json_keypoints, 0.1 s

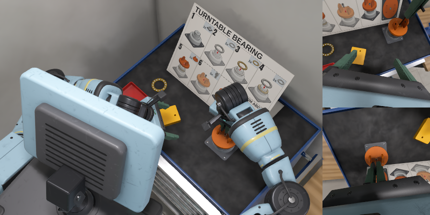R 481 -167 136, 1 -1 -100, 14 99 -1, 5. L 414 5 123, 44 -41 -80, -68 -73 0, 106. Base. Camera -36 -322 1332, 35 28 -89, 53 -85 -6
{"right": {"points": [480.7, -165.6, 255.8, 479.6, -179.3, 136.0, 483.1, -154.9, 135.7]}, "left": {"points": [361.4, 53.7, 219.7, 370.8, -41.0, 123.1, 457.2, 51.1, 123.7]}, "base": [0.0, 0.0, 0.000]}

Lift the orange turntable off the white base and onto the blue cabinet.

{"right": {"points": [480.9, -166.5, 254.8, 483.5, -177.5, 134.9, 477.8, -158.0, 134.7]}, "left": {"points": [361.6, 54.0, 219.7, 371.1, -40.7, 123.1, 457.4, 51.4, 123.7]}}
